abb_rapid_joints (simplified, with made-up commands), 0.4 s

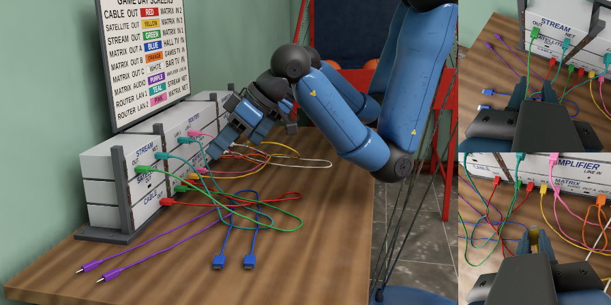R joints -51 21 108 -15 -95 21, 469 175 129, 53 25 -81, 41 -91 -1, 19. L joints 35 8 134 17 -101 -16, 483 420 176, 67 13 -73, 18 -98 -1, 32. Torso joints 604. Base. Camera 168 1250 446, 31 -90 -30, -95 -31 -6
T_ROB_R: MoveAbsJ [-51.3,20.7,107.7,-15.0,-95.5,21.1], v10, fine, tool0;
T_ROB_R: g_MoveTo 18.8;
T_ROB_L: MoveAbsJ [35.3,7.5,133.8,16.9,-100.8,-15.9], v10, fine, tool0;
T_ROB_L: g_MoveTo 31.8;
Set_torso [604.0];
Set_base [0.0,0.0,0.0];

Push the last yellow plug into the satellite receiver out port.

T_ROB_R: MoveAbsJ [-51.4,20.7,107.8,-15.2,-95.6,21.1], v300, fine, tool0;
T_ROB_R: g_MoveTo 0.0;
T_ROB_L: MoveAbsJ [35.4,7.5,134.0,17.0,-100.9,-15.9], v300, fine, tool0;
Set_base [0.8,81.2,0.0];
